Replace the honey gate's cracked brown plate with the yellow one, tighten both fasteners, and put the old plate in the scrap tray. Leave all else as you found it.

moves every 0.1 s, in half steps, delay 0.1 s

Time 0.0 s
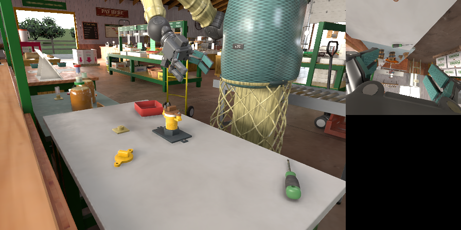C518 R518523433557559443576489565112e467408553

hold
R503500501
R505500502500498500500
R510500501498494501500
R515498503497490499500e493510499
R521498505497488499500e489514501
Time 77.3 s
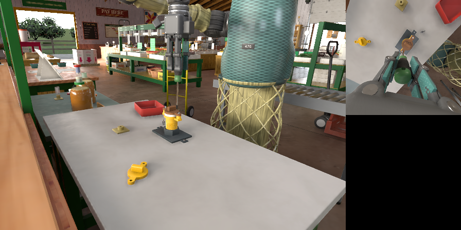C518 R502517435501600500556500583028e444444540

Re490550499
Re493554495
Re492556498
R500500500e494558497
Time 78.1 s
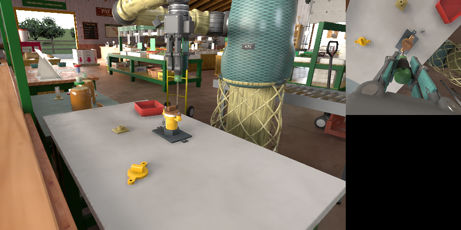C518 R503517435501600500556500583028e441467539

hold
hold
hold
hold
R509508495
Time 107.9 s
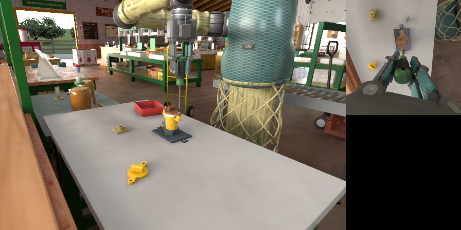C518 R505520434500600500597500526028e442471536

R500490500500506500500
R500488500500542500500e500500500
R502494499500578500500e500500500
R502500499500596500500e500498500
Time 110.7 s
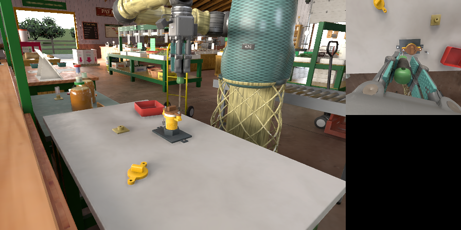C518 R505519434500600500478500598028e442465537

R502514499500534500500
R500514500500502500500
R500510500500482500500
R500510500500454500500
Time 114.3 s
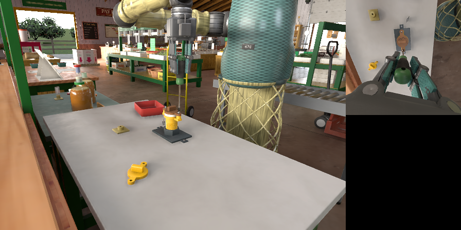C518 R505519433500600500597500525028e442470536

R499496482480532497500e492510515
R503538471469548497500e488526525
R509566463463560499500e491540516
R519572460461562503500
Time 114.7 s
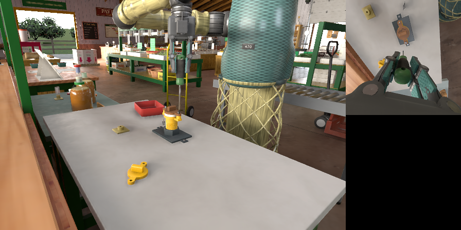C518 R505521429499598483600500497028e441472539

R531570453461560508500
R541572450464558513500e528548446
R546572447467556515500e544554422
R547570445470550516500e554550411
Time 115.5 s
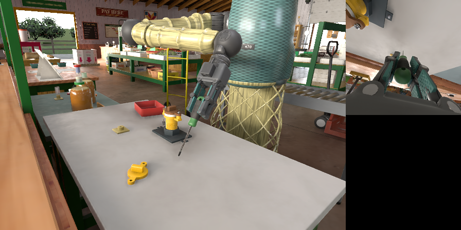C518 R519548408458580457571500430028e455490516

R516530487500512500500
R514530504509504491500
R518530515514500483500e502524504
R521530518516500480500e501530506
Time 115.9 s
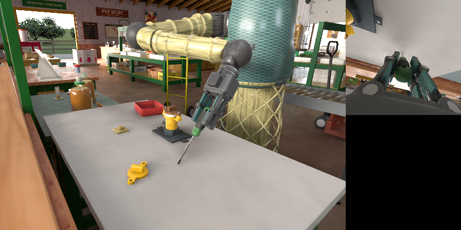C518 R523555406456581462565500424029e461494509

R522534520518500479500
R522538520522500477500
R521540518522500477500e503528505
R519538515520500478500e503528505
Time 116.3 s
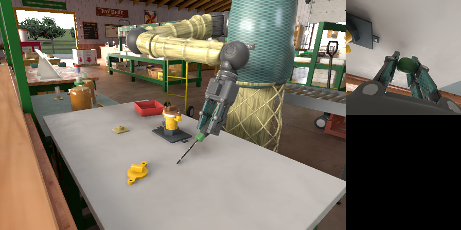C518 R528563410469592474565500424029e461499510

R518540515519500476500e502530508
R517542514521500475500e504532507
R513538511520500478500e506530503
R509532509518498479500e505526504
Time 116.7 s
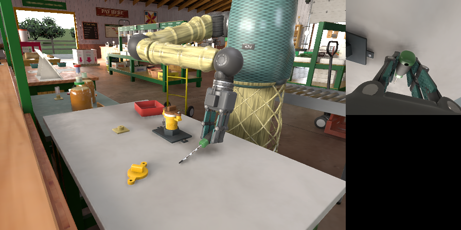C518 R531571413486598488565500424029e462506512

R507524505515500482500e505522504
R505520504511500487500
R504512503
hold
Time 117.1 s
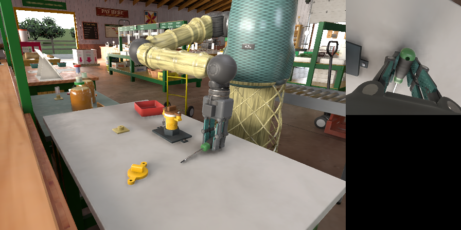C518 R532576414497600497566500425029e463511512

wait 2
R500502500
R500506500
R500508500
R500510500
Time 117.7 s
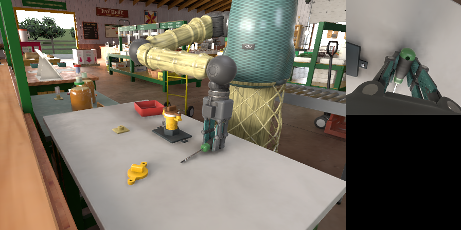C518 R533577414497600497566500425029e463511512

R500510500
R500500500
hold
hold
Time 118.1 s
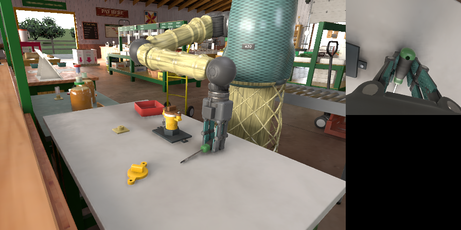C518 R532578414497600498566500425028e463511512

hold
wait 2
R503498501
R503498501500500500515
hold
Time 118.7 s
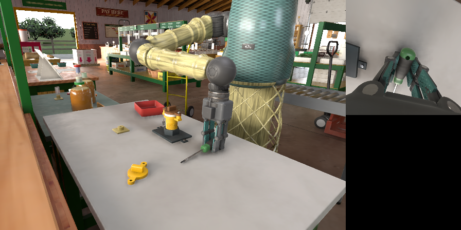C518 R533578414497600498566500425028e463511512

hold
hold
hold
hold
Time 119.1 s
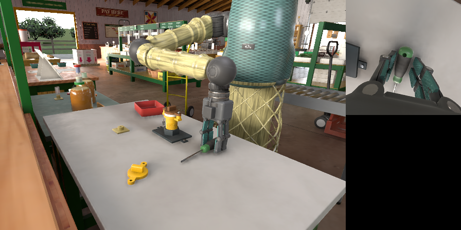C518 R533578414497600498566500425043e463511512

R500480500
R500462500e496484497
R500454500e495482498
R501458502502502499500e496482497
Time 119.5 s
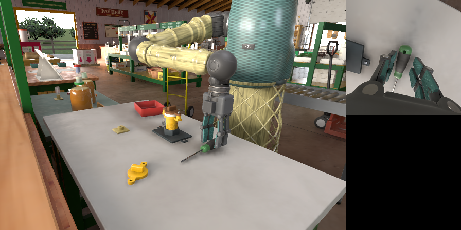C518 R533572414497600497566500425043e462509512

R498458501501514497500e496482497
R496460500503530496497e497490499
R492468502505552493500e497502504
R489474501506570490496e494506510
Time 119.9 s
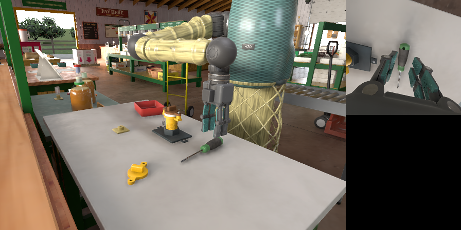C518 R532564414499600499553500415040e461506512

R484474504503582489500e489510517
R481472503503588489500e486512524
R478474505502590487500e482514530
R475474504498590488495e477514537
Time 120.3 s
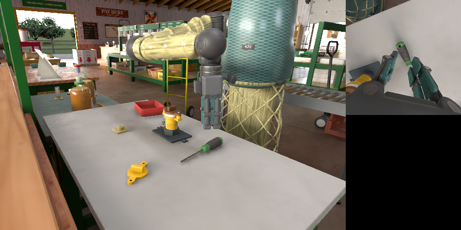C518 R528558415507600500494500400037e459507515

R472474506495590487500e471514548
R469476510493590488500e473512547
R466478514493592490500e471512552
R465480515491592491497e473512551
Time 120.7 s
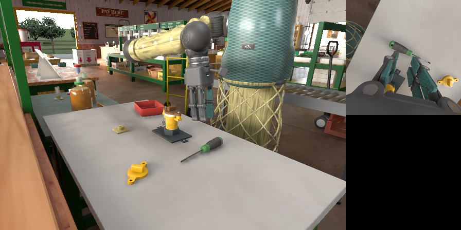C518 R522553417513598488432500426032e454510525

R464482517489592492500e477512549
R461484521488592495500e478512548
R462484526487594498500e484512541
R463488529487594500500e489514534
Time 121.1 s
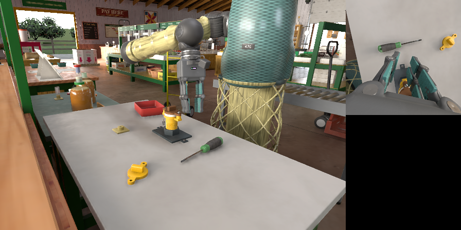C518 R514549421504596473401500487029e448513536

R463488529488592502500e494512522
R466492530489588504500e500512509
R470496528491580505500e504512500
R475494525492570507500e501492493
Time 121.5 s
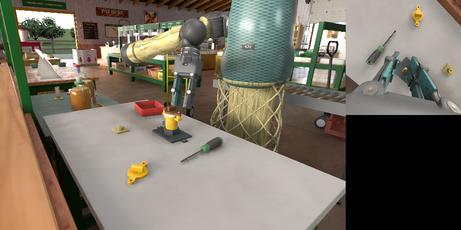C518 R506546428482593469414500551029e447516541

R480496522495556507500e494460485
R486496517497542506500e488444486
R493498508499524503500e493462490
R497498504
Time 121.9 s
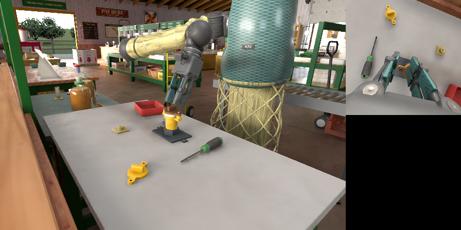C518 R502546432467591474439500579029e446510539

hold
hold
R502514499500500500492
R501528497500500500491
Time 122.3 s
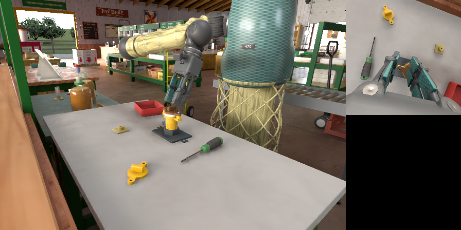C518 R502546432467591475440500580029e445508539

R499532498
R500524500
R501514502
R502504499
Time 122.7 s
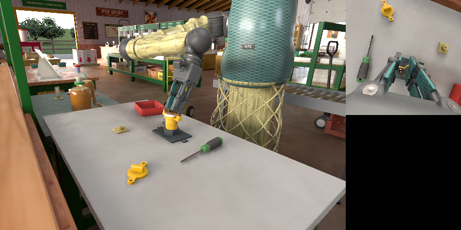C518 R502552432467591475440500580020e445510540

hold
R502500499500500500488
hold
hold
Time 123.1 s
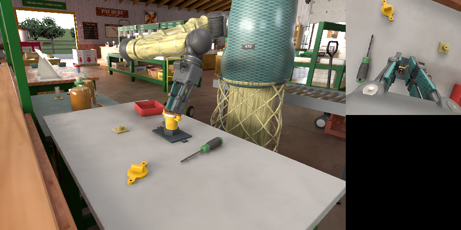C518 R502552432467591475440500580014e446510539

hold
R500498500500498500500e501506502
R502498499500484500497e495502512
R504498498500470500500
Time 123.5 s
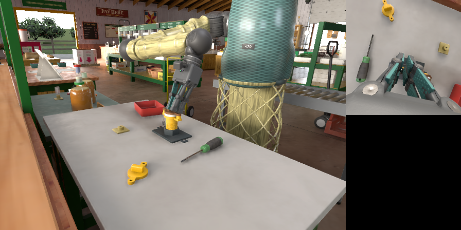C518 R502552431468591475439500579009e446510540

R504496498500464500500
R504496498500462500500e487492526
R504494498500462500500
R504494498500466500500
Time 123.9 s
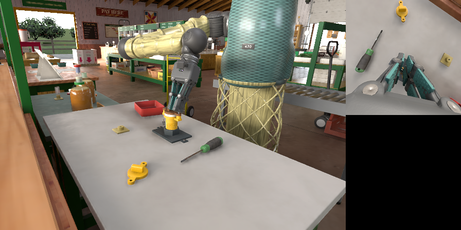C518 R502552431475591467420500560009e443508544

R502492499500478500500
R502498499
hold
hold
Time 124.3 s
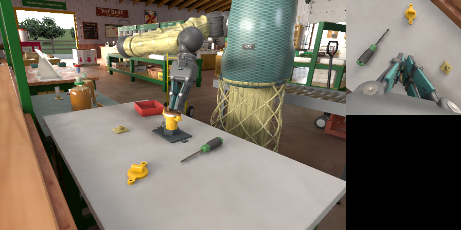C518 R503551431480591464413500549009e441506547

R503486501
R501470502e497490499
R492454502e495486503
R481452506500502500500e491482512
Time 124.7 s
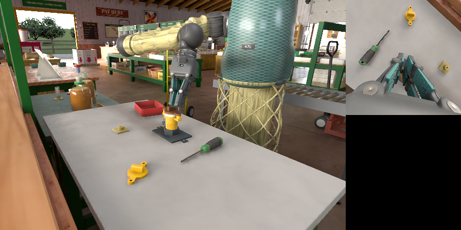C518 R503547431480591464413500549009e441505547

R452466512500506500500e482484535
R423494521500508500500e477488558
R405522527500508500500e476494572
R400540529500508500500e479502578
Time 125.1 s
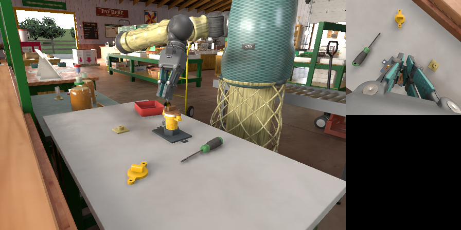C518 R490542434478591465415500552009e438502554

R400552529500508500500e484508575
R400554529500508500500e486508571
R403554530500508500500e490506565
R408552527498508501500e493508558
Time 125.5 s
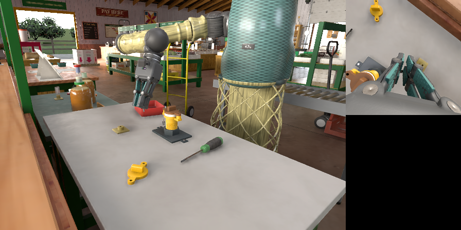C518 R468553441477591466418500557009e435503569

R419548523498506501500e495504549
R434542520500506500500e497504536
R448532517501504502500e498502526
R461524512e499502519
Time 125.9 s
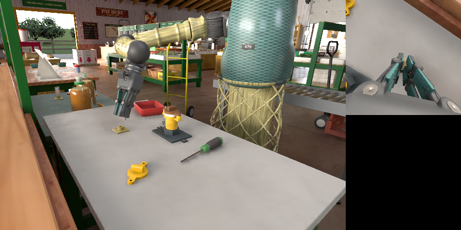C518 R451563446476591467421501561009e433504580

R479512507500502500500
R492502502500502500500
R500498500
hold
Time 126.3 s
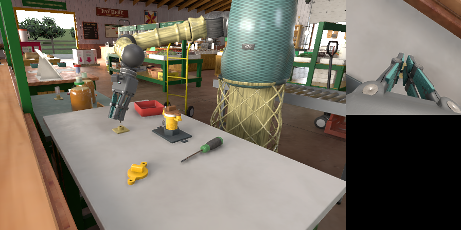C518 R447566447475591467421501562009e433504583

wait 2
R504502498
R505506497
R505508497
R504510498
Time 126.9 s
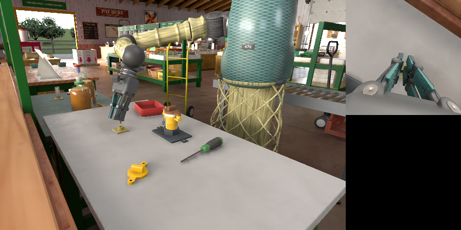C518 R448566447475591467421500562009e433504582

R502510499
R500510500
R500510500
R502510499
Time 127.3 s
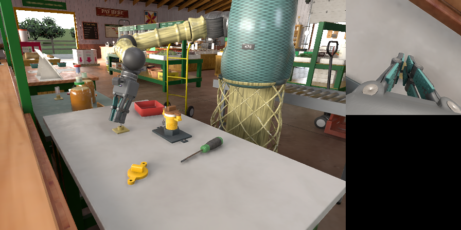C518 R448569446475591467421500562009e433505582

R502510499
R502512499
R501510502
R501506502
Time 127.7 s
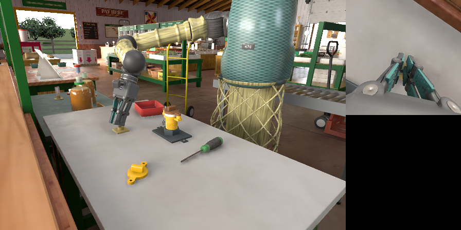C518 R448571446475591467421500562009e434506581

R502498499
hold
hold
R501500502
